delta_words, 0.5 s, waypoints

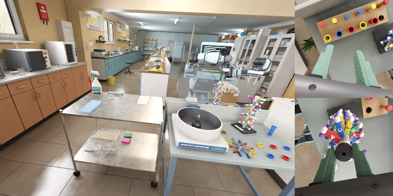R 792 287 1254, 2 100 0, -11 0 -99, 29. L 1012 284 1135, -16 97 -19, -77 0 64, 36. Base. Camera 618, 2 40 92, 100 -6 0

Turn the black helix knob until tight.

R left 2 up 1 tipaway 1 cw 49 close 29 L left 1 B500500500
